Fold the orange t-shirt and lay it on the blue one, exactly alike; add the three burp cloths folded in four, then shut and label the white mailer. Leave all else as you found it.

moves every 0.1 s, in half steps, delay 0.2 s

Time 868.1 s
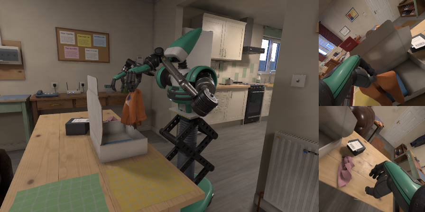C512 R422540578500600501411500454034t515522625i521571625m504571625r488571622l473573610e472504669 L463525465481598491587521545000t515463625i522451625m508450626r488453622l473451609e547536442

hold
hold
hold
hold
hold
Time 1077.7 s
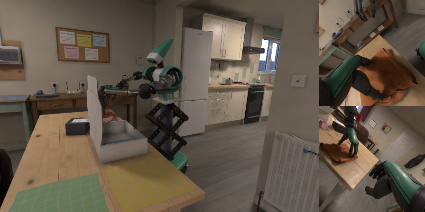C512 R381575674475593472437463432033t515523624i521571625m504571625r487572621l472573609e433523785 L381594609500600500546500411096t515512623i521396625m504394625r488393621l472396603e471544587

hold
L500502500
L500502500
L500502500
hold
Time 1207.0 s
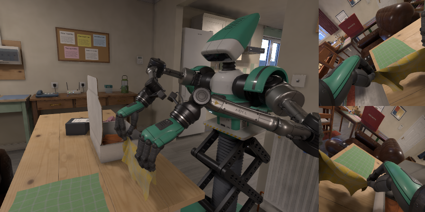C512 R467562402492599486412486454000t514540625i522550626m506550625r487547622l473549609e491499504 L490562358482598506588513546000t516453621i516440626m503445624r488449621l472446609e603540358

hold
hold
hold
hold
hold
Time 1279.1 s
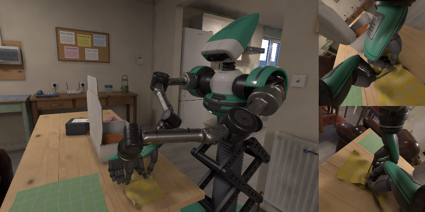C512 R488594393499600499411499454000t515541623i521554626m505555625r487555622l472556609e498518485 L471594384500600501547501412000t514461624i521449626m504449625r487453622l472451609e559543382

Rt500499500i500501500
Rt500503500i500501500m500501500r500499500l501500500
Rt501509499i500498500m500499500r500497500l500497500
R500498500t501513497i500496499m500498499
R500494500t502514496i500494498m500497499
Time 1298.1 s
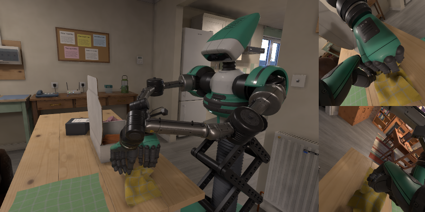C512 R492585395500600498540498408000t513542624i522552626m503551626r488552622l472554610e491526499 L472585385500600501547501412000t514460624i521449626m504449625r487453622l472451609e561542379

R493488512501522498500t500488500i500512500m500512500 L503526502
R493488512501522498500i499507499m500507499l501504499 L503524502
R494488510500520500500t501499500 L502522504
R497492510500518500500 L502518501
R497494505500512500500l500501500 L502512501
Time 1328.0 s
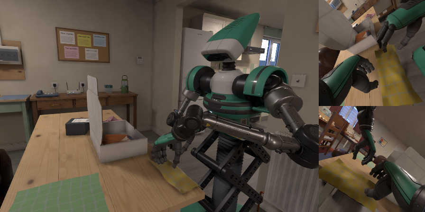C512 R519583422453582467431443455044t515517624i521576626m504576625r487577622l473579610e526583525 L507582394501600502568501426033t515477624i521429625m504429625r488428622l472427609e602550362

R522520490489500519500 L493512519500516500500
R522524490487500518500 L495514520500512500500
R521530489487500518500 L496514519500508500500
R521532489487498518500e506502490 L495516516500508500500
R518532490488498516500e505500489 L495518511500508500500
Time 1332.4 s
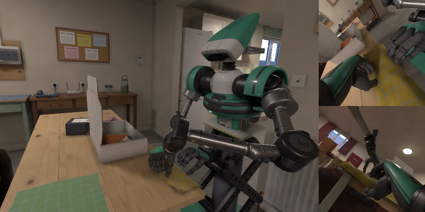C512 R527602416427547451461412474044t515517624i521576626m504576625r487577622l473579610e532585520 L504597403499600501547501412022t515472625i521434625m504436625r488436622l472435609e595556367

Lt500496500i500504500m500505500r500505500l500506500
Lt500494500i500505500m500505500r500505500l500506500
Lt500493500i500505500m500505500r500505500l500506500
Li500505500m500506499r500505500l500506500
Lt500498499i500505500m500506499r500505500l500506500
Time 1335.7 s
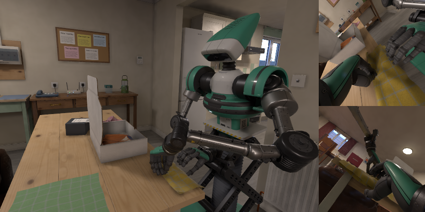C512 R527602415427547451461412474053t515513624i521581626m504581625r487581622l473584610e532585520 L504597403499600502547502412000t514454622i522452625m505454624r488453622l472451610e595557367

R495504497498500499500
R497504498
R498504496
hold
hold
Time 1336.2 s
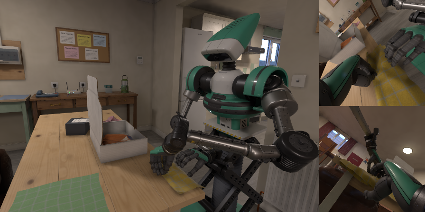C512 R526603414427547450461412474058t515510624i521583626m504583625r487583622l473586610e532585520 L504597403499600502547502412000t514454622i522452625m505454624r488453622l472451610e595557367

hold
R497500501
R494500499
R491500495
R490502494502502501500
R490502494
R490500494
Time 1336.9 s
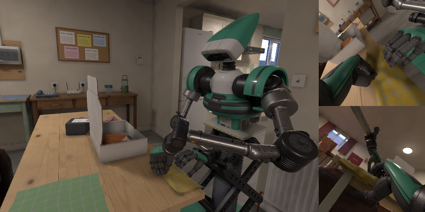C512 R525603414427547450461412474058t515510624i521583626m504583625r487583622l473586610e532585519 L504597403499600502547502412000t514454622i522452625m505454624r488453622l472451610e595557367

R490500494
R490500494
R490500494
R490500494
R490500494
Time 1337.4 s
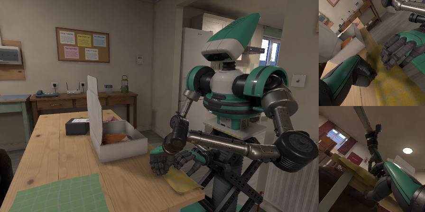C512 R522604412426547451461412474058t515510624i521583626m504583625r487583622l473586610e531585518 L504597403499600502547502412000t514454622i522452625m505454624r488453622l472451610e595557367

R490498494
R490498494
R491500495
R491500495
hold
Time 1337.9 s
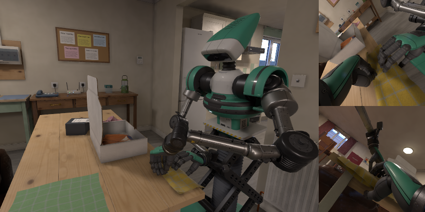C512 R519604411426547451461412474058t515510624i521583626m504583625r487583622l473586610e531584518 L504597403499600502547502412000t514454622i522452625m505454624r488453622l472451610e595557367

hold
hold
R502496501t500506500i500496500m500495500r500496500l500497500
R503494502i500495500r500495500
R505492503t500506500m500495500r500495500l499497500e493498500
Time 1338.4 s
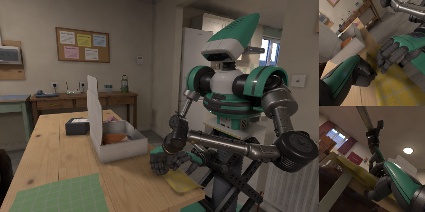C512 R518604410426547451461412474058t515510624i521583626m504583625r487583622l473586610e530584517 L504597403499600502547502412000t514454622i522452625m505454624r488453622l472451610e595557367

R507490504t500504500i500495500m500495500r500495500l499497500
R509490505t500504500i500494500m500495500r500494500l500497500
R511490505i500494500m500495500r500494500l500497500
R513492506500498500500t500504500i500494500m500495500r500494499l500497500
R512492507t500504500i500494500m500495500r500494499l500497500
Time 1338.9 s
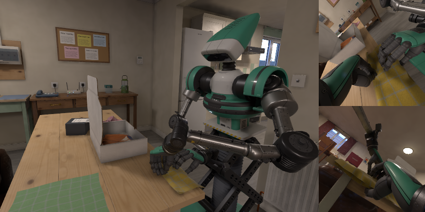C512 R520601411426547451461412474042t515518624i521575626m504575625r487575622l473580610e529584518 L504597403499600502547502412000t514454622i522452625m505454624r488453622l472451610e595557367

R510492506t500504500i500494500m500495500r500494500l500497500
R510492503t500504500i500494500m500495500l500497500
R506492501t500504500i500494500m500495500r500495500l500496500
R503492502t500504500i500494500m500495500r500494500
R503492502t500504500i500494500m500495500l500496500
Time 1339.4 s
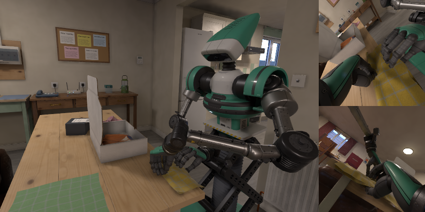C512 R523599413427547451461412474028t515523624i521566626m504567625r487567622l473576610e530585519 L504597403499600502547502412000t514454622i522452625m505454624r488453622l472451610e595557367

R502494501t500504500i500494500m500495500r500495500l500496500
R500496500t500504500i500493500m500495500r500494500l500496500
R498496499t500505500i500493500m500494500l500495500
Rt500505500i500493500m500494500r500494500l500495500
R497500498t500505500i500493499m500494500r500494500l500494500
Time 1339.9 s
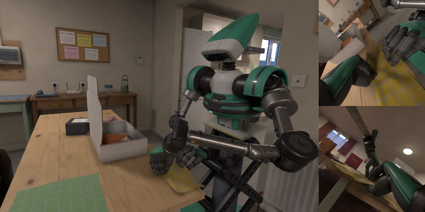C512 R524597413427547451461412474014t515529624i521556626m504560626r487558622l473570610e530585519 L504597403499600502547502412000t514454622i522452625m505454624r488453622l472451610e595557367

R498502499t499505500i500493498m500494500r500494500l500494500
R500502500t499505500m500494500r500494500l500494500
R502504501t500505500m500494500r500495500l500494500
R502504501t500507499m500495499l500494500
Rt500508499l500494500
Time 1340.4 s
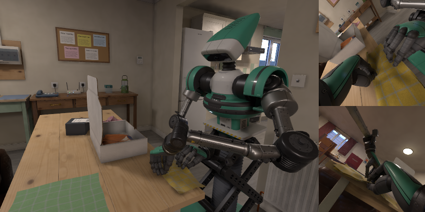C512 R523597413427547451461412474001t515534625i522549625m504551626r487550622l472561610e530585519 L504597403499600502547502412000t514454622i522452625m505454624r488453622l472451610e595557367

R500502500t501511497i499495499m500496498l500491500
Rt502525490i498487495m501492496
Rt505537481i497479490m501488493
Rt505540479i497478489m501487493l501498499
hold
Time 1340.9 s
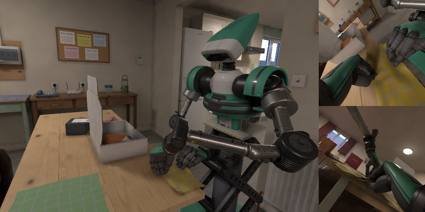C512 R524598413427547451461412474000t515536625i522550626m504549626r487547622l472550610e530585519 L504597403499600502547502412000t514454622i522452625m505454624r488453622l472451610e595557367

hold
hold
R498492499501502498500 L501498498
R498482499502502497500 L501488498
R499476497502502497500 L501478498
R499474497502502497500 L500472500
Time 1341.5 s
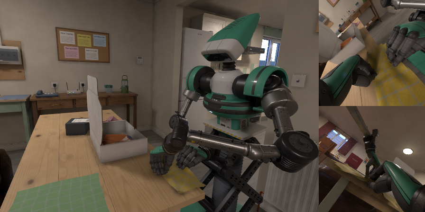C512 R524597413427547451461412474000t515537625i521550626m506549626r487547622l472549609e530585519 L504597403499600502547502412000t514454622i522452625m505454624r488453622l472451610e595557367

R499472497502502497500 L498470499
R497470498503502495500t505539479 L498470499
R495468497503502495500e492494493 L497470498i497518491m500506496r500496500l500498500
R493466496504502493500 L493468496l500496500
R491466495504502493500 L491466495
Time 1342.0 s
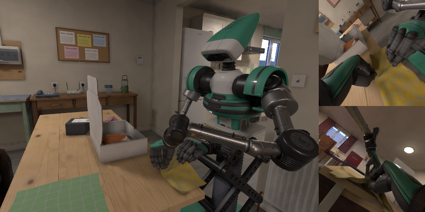C512 R523590412428551454457414472000t515537625i521550626m506549627r487547622l472549609e530585519 L504590403499600502547502412000t514454622i522452625m505454624r488453622l472451610e594555366

R490464494504502493500 L490466497i498518490m500506496
R490462494505502491500 L489466495t504480488i499514493m500504497
R488462493507504492500 L488466493t503488493i500509496m500501499
R488462493507504492500 L488464493t502497497i502506498m500499500
R488462493505502491500 L488464493t502505501i506502500m500497502
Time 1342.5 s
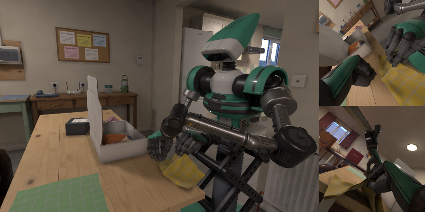C512 R521581411431558457450419470000t515537625i521551626m506549627r487547622l472549609e529584516 L502581401499600502547502412000t513453621i519449625m503453624r488449622l472447610e590552366

R488464493505502491500e494494480 L488466493t500507501i501500500
R488464493506504490500 L487466494
R488466493506504490500 L487468494
R488466493503502490500 L489468495t501495499i499504499m500501499
R488468493505502491500 L490470494t503481492i498511495m501505497
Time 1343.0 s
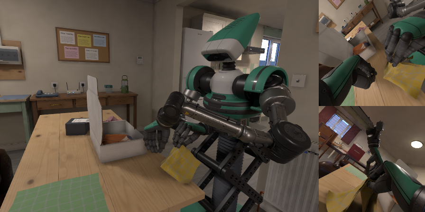C512 R517572409435566463442425467000t515537625i521551626m506550627r487547622l472549609e529583511 L498572399499600502547502412000t514459621i523449626m503450626r488449622l472447610e585548366

R488470493505502491500 L490472494t505469484i497518491m501509495
R488472493505502491500 L490474494t504474487i498516492m501508496
R488474493504502493500 L490476494t503485492i499510495m501505497
R490478494504504493500 L490478497t503494497i501506498m502503499
R493480496504502493500 L491480495t502502500i503501500m501501500
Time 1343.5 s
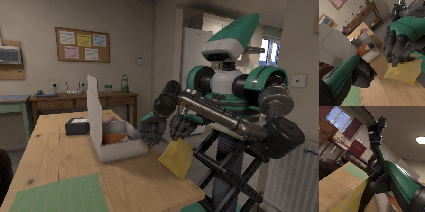C512 R514564408441574468435432465000t515538625i521551626m506550627r487547622l472549609e530581504 L495564398499600502547502412000t512452620i520451625m502450625r488449622l472447610e581545366

L495488497t500508502i499497501m501500500
R498496499 Li500498501
hold
hold
Lt500496499i499504499m500502500
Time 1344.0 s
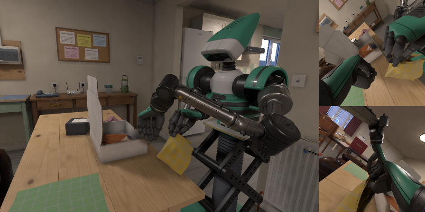C512 R512560407444577470432436464000t515538625i521551626m506550627r487547622l472549609e530580501 L493560397499600502546502411000t513457620i523449626m504450625r488449622l472447610e579543366

Lt502482492i498512495m500506497
Lt504470484i497518491m501509495
Lt504474486i497515492
Lt503484493i498509496m501506497
Lt502493496i502505498m501504498
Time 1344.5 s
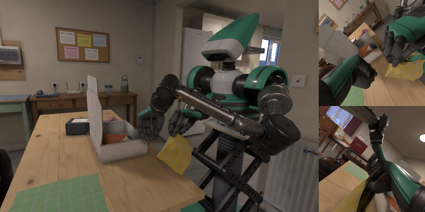C512 R512560407443577470432436464000t515538625i521551626m506550627r487547622l472549609e530580501 L493560397499600502547502412000t513454619i523453624m503451625r488449622l472447610e579543366

Lt502502499i503501500m500502499
Lt499508502i500496502m501500500
Lt499507502
Li501498501m500500501
R500498500498500503500 L500494500t499508502i500494502m500495501r499495500l499495500
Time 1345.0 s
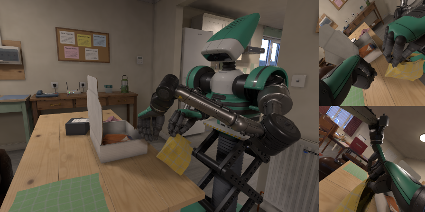C512 R512560407443577470432436464000t515538625i521551626m506550627r487547622l472549609e530580501 L493560397499600502547502412000t513455619i523451625m503450625r488449622l472447610e579543366

R500498500495500509500e489496507 L500488500t499517502i501484503m500489501r500489500l499489501
R498500499494500510500e485496510 L500484500t500522501i500477501m500478500r500478500l501482500
R498500499493500512500 L498484499t501518501i500480500m500483499r501483500l500484500
R496500500492500514500 L498484499i499485499m500487499l499486499
R496500500492500514500 L498482499t502503501i498493498m500493500r500493500l500491499
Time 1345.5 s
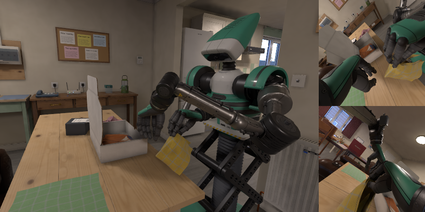C512 R512560406440573468435432466000t515538625i521551626m506550627r487547622l472549609e528580502 L493558397499600502547502412020t512473623i523438629m504439626r487439622l471437610e578542366

R497500498491500515500 L500482500i498498499m500496500
R497500498490500517500 L500484500
R497500498490500517500 L500486500i500500499l501500500
R495502497491500518500 L500488500
R495502497491500518500 L498488499501500498500t501499501i500501499
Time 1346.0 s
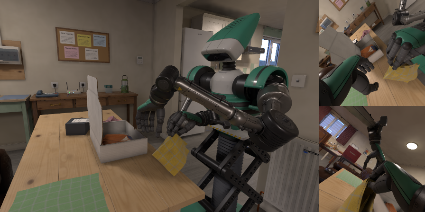C512 R510559406430561463446421472000t515538625i521551626m506550627r487547622l472549609e526579505 L493554397499600502546502411043t514483624i521424626m504425626r488424622l472422609e577540366

R494500499490500517500 L498490499503500495500
R494500499490500517500 L500492500503500495500
R495502497490500517500 L499494502503500495500
R495502497491500515500 L500494500501500494500
R495500497492500514500e486492501 L500494500501500494500
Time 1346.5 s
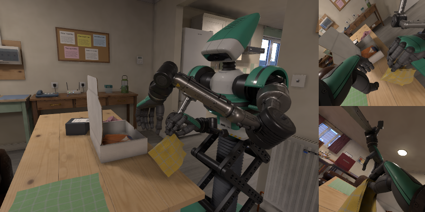C512 R509559405421545458460410480000t515537625i521551626m506549627r487547622l472549609e523579508 L493551396502600504547502412042t515482624i521425625m504425625r488424622l473423609e575539367

R497500498493500515500 L500494500502500497500
R496502500493500515500 L500496500502500497500
R497502498493500512500 L500498500502500497500
R497500498494500510500 L500498500502500497500
R498500499
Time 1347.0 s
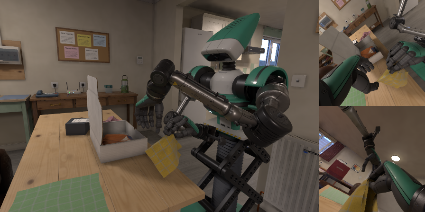C512 R507559404415529456474404486000t515537625i521551626m506549627r487547622l472549609e520577508 L493550396507600506547502412042t515482625i521425625m504425625r488424622l473423609e573538368

hold
L500500500
hold
hold
hold
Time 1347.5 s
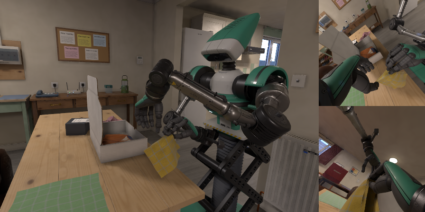C512 R507559404414524455478403489000t515537625i521551626m506549627r487547622l472549609e520577508 L493550396508599506547502412042t515482625i521425625m504425625r488424622l473423609e572537368

L497506498503502495500
L492514498503502490500
L489518498505504489500
L489520498506504487500
L490522497507504485500
R500498500 L492524498508504484500
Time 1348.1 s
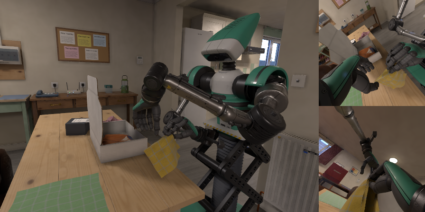C512 R507559404414524455478403489000t515537625i521551626m506549627r487547622l472549609e520577508 L491552396514599509545502411042t515482625i521425625m504425625r488424622l473423609e569537370

L493526500509504485500
L495528501509504485500
L499528502505502489500
L502526501
L505524503
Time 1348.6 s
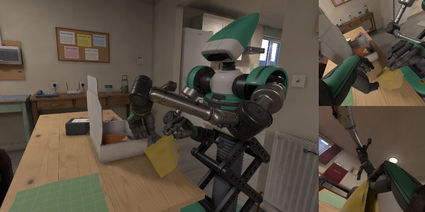C512 R507559404414524455478403489000t515537625i521551626m506549627r487547622l472549609e520577508 L490558396528595515542502409042t515482625i521425625m504425625r488424622l473423609e562536376

L509522505e514510492
L510522506
L510522506
L509518505
L509514505
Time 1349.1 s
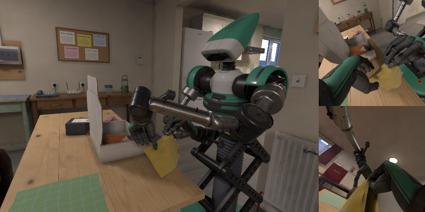C512 R507559404414524455478403489000t515537625i521551626m506549627r487547622l472549609e520577508 L491566397531594516542501409042t515482625i521425625m504425625r488424622l473423609e564539375

L505508503
hold
hold
hold
Lt500495500i500504500m500505500r500506500l500505500
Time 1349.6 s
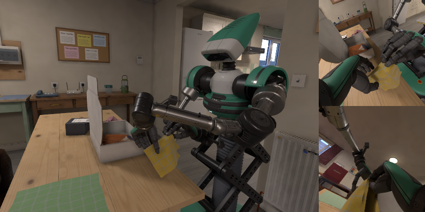C512 R507559404414524455478403489000t515537625i521551626m506549627r487547622l472549609e520577508 L493569398531594516542502409042t515482625i521425625m504425625r488424622l473423609e566541374

hold
Lt500495500i500504500m500505500r500506500l500505500
Lt500495500i500504500m500505500r500506500l500505500
Lt500495500i500504500m500505500r500506500l500505500
Lt500495500i500504500m500505500r500506500l500505500
Lt500495500i500504500m500505500r500506500l500505500
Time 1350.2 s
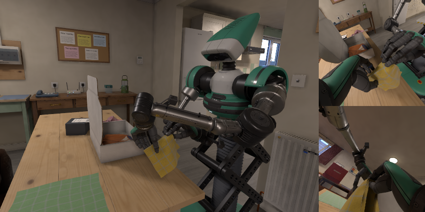C512 R507559404414524455478403489000t515537625i521551626m506549627r487547622l472549609e520577508 L493569398531594516542502409029t515475625i521431625m504432625r488432622l472429609e566541374

Lt500495500i500504500m500505500r500506500l500505500
Lt500495500i500504500m500506500r500506500l500505500
Lt500495500i500504500m500506500r500506500l500505500
Lt500495500i500505500m500506500r500506500l500505500
Lt500495500i500505500m500506500r500506499l500505500
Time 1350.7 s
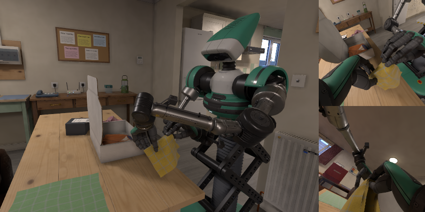C512 R507559404414524455478403489000t515537625i521551626m506549627r487547622l472549609e520577508 L493569398531594516542502409015t515468625i521437625m504440626r488441622l472437609e566541374

Lt500495500i500505500m500506500r500506499l500505500
Lt500494500i500505500m500506500r500506500l500505500
Lt500494500i500505500m500506500l500505500
Lt500493500i500505500m500506500r500504500l500505500
Lt500492499i500506500l501506500
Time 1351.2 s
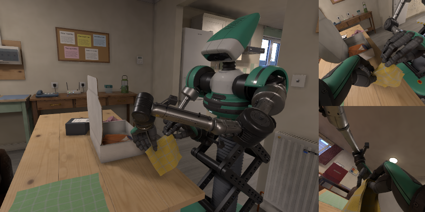C512 R507559404414524455478403489000t515537625i521551626m506549627r487547622l472549609e520577508 L493569398531594516542502409001t515462625i521443626m503448626r487450622l472445609e566541374

Lt500496499i500508499m501505498
Li499509498
Lt501480493i498511495m501508495
Lt503465486i498516493m501511494
Lt505454477i498522489m502514492
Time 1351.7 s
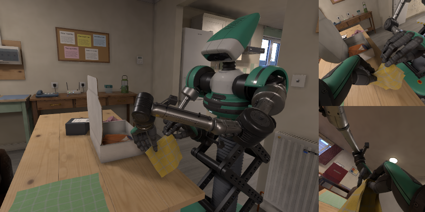C512 R507559404414524455478403489000t515537625i521551626m506549627r487547622l472549609e520577508 L493569398531594516542502409000t515464626i522448626m504450627r488453622l473451609e566541374

hold
Lt505454477
hold
hold
hold
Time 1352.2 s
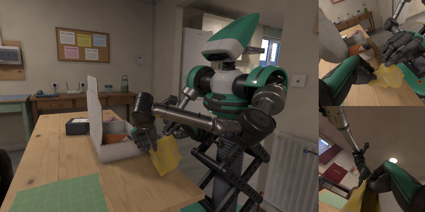C512 R506559404414524455478403489000t515537625i521551626m506549627r487547622l472549609e520577508 L493569398531594516542502409000t516459626i521445627m502450627r488453622l473451609e566541374

Li498527488
hold
hold
hold
hold
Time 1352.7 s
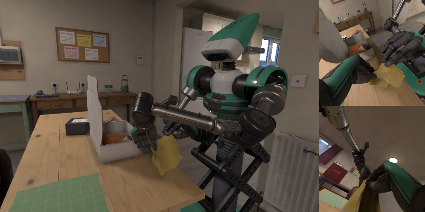C512 R506559404414524455478403489000t515537625i521551626m506549627r487547622l472549609e520577508 L493569398531594516542502409000t517457625i521444627m502451627r488454622l473451609e566541374

hold
hold
hold
hold
hold
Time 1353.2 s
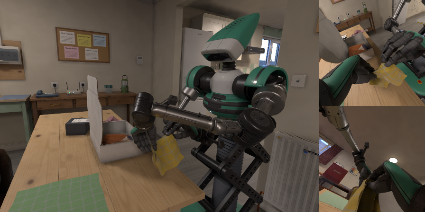C512 R507559404414524455478403489000t515537625i521551626m506549627r487547622l472549609e520577508 L493569398531594516542502409000t517457625i521444627m502451627r488454622l473451609e566541374

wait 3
Rt504535482i497480490m499489493r500501500l500502500
Rt502519491i499493496m499499496r500507500l499506501
Rt500500498i499509500m498512500r500512500l499514501
Rt500492500i499512500m498512500r500514500l500512500
Rt500489501i499514500m499512500r500510500l500509500
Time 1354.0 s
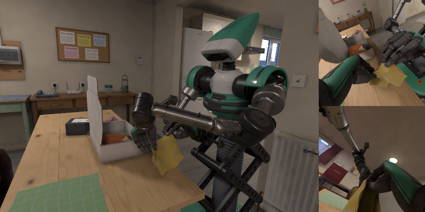C512 R506559404414524455478403489000t515538624i522551626m506550626r487549622l472551609e520577508 L493569398531594516542502409000t517457625i521444627m502451627r488454622l473451609e566541374

Ri500508499r500507500l501506499
Rt500497500i500502499m500502499r500503500
Ri500499500
Rt500501500m500499500
R501498503
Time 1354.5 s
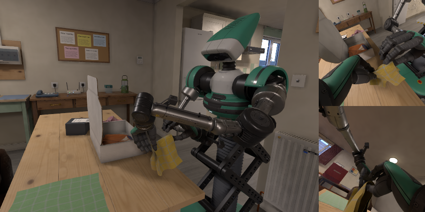C512 R507559404414524455478403489021t515529624i521565625m504565625r487564622l472565609e520577508 L493569398531594516542502409000t517457625i521444627m502451627r488454622l473451609e566541374

R503498502
R505498503
R509496505
R512496507
R517494510
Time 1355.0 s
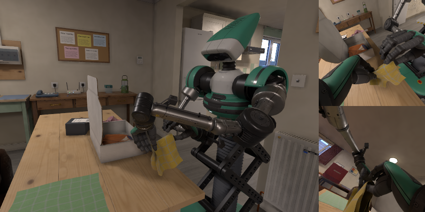C512 R507558404414524455478403489019t515530624i521564625m504564625r487564622l472566609e520577508 L493569398531594516542502409000t517457625i521444627m502451627r488454622l473451609e566541374

R523494512
R527494514
R528492515
R522492513
R512496507
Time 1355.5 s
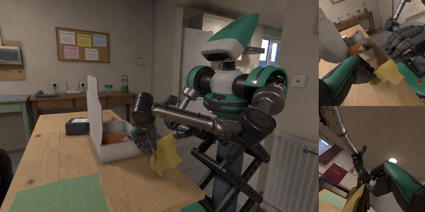C512 R512557407414525455478403489019t515530624i521564625m504564625r487564622l472566609e522578509 L493569398531594516542502409000t517457625i521444627m502451627r488454622l473451609e566541374

hold
hold
hold
hold
hold
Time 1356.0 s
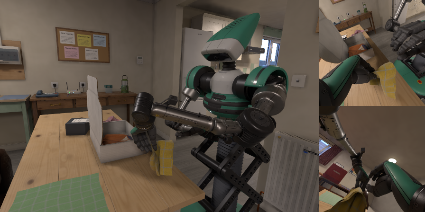C512 R515556409414524455478403489019t515530624i521564625m504564625r487564622l472566609e523579509 L493569398531594516542502409000t517457625i521444627m502451627r488454622l473451609e566541374

hold
hold
R500500500
hold
hold
